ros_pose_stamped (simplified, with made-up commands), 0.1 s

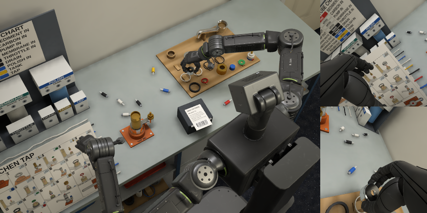R 536 -196 131, 0 -1 -100, 79 61 0, 29, tips 13 18 104, 20 59 105, 5 60 105, -9 36 47, -18 35 43. L 394 410 301, 0 0 -100, -100 0 0, 81, tips 13 10 103, 18 -89 104, 3 -90 105, -11 -90 102, -24 -88 86. Base. Camera -259 667 1597, 42 -36 -83, -65 -76 1
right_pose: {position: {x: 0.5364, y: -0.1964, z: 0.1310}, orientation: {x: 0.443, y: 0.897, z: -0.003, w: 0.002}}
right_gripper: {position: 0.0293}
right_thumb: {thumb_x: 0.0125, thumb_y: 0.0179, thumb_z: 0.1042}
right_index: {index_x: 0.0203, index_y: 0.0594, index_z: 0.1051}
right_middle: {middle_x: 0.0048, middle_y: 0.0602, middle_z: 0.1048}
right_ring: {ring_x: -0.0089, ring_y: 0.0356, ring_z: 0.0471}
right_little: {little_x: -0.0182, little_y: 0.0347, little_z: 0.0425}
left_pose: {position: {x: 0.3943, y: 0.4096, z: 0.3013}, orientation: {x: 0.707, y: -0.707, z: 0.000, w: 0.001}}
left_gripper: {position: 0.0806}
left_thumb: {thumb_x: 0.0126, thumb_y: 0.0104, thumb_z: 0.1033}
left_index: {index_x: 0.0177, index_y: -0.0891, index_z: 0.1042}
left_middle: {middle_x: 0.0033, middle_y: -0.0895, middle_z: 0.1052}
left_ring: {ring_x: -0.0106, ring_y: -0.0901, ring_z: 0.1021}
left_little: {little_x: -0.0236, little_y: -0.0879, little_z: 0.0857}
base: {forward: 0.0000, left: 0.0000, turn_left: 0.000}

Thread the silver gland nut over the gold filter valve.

right_pose: {position: {x: 0.5199, y: -0.1078, z: 0.1433}, orientation: {x: 0.328, y: 0.945, z: 0.001, w: 0.001}}
right_gripper: {position: 0.0144}
right_thumb: {thumb_x: 0.0136, thumb_y: 0.0328, thumb_z: 0.1005}
right_index: {index_x: 0.0193, index_y: 0.0526, index_z: 0.1034}
right_middle: {middle_x: 0.0048, middle_y: 0.0534, middle_z: 0.1024}
right_ring: {ring_x: -0.0091, ring_y: 0.0358, ring_z: 0.0468}
right_little: {little_x: -0.0178, little_y: 0.0347, little_z: 0.0425}
left_pose: {position: {x: 0.3943, y: 0.4097, z: 0.3012}, orientation: {x: 0.707, y: -0.707, z: 0.000, w: 0.001}}
base: {forward: 0.0000, left: 0.0001, turn_left: 0.000}
